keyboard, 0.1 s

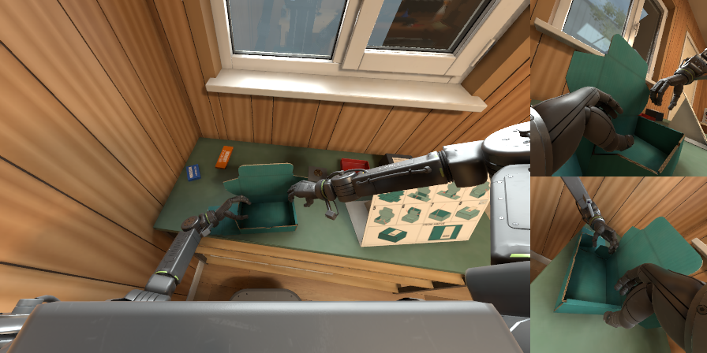R 121 588 313, -5 100 7, -90 -7 43, 39, tips 12 14 104, 18 65 105, 4 65 105, -10 65 102, -23 67 92. L -71 641 309, 96 29 -3, -17 50 -85, 39, tips 13 -14 104, 18 -65 105, 3 -65 105, -10 -66 102, -24 -67 92. Base. Head 0 54. Camera 720, 0 81 59, 100 0 0

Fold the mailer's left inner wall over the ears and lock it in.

R> a10 f4 s2 e4 j1
